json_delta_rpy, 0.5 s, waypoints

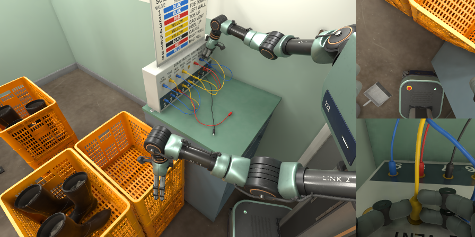R 512 -732 172, 19 -20 -96, 44 89 -10, 6, tips 0 -12 130, 12 10 131, -12 11 132. L 613 85 102, 0 0 -100, 0 -100 0, 126, tips 0 75 145, 12 -74 147, -12 -74 147. Base. Camera 480 444 823, 13 -68 -72, -98 -17 -2

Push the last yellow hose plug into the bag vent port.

{"right": {"position": {"x": 8.0, "y": -4.2, "z": -0.1}, "rotation": {"roll": -0.4, "pitch": -0.4, "yaw": 0.0}, "grip": 0.00, "thumb": {"thumb_x": 0.0, "thumb_y": 19.6, "thumb_z": -14.5}, "index": {"index_x": 0.0, "index_y": -16.1, "index_z": -11.0}, "middle": {"middle_x": 0.0, "middle_y": -18.8, "middle_z": -12.3}}, "left": {"position": {"x": 1.9, "y": -1.2, "z": -1.2}, "rotation": {"roll": 0.1, "pitch": 0.1, "yaw": 0.0}}, "base": {"forward": 0.1, "left": 0.0, "turn_left": 0.0}}
